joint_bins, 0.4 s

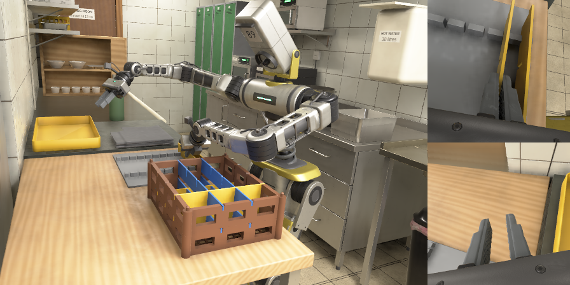R joints 124 76 -120 87 -79 44 -4, 573 -447 227, 75 16 -64, 21 -98 0, 20. L joints 72 3 -92 96 -97 45 -15, 301 -213 45, -17 -69 -71, -97 24 0, 3. Torso joints 423. Base. Camera 1075 920 497, -60 -75 -28, -79 61 6

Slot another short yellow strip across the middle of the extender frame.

128 128 128 128 128 128 128 47 150 130 147 141 142 146 143 1 128 128 128 128
